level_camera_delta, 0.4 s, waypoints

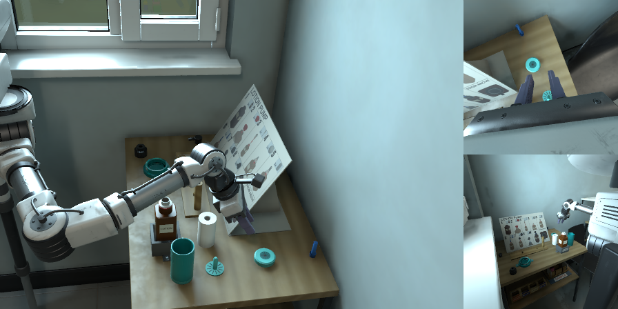R 114 860 885, 50 86 2, 4 0 -100, 30. Base. Camera 1034, 5 59 81, 100 -8 0

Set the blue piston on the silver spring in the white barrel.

R652545533499510495500
